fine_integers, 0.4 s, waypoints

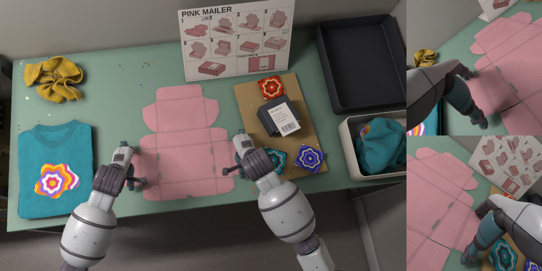R 860 -201 809, -12 0 -99, 99 -2 -12, 119, tips 21 -14 152, 30 130 154, 6 132 155. L 868 206 809, -12 0 -99, -99 3 12, 119, tips 21 14 152, 30 -130 153, 6 -133 154. Base. Camera 557 -27 2106, 30 -4 -95, -13 -99 0
86049,-20084,80919,-21803,-21336,1360,11900,2143,-1358,15191,2992,12974,15355,568,13223,15454,86804,20642,80851,21268,-21900,-1353,11900,2138,1355,15192,2993,-13003,15344,582,-13310,15390,0,0,0

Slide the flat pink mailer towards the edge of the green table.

82243,-19785,80706,-21606,-21331,1506,11900,2125,-1353,15192,2996,12954,15362,568,12723,15554,82511,21161,80570,21279,-21719,-1550,11900,2137,1348,15195,2995,-12957,15361,594,-12598,15545,-3,0,3
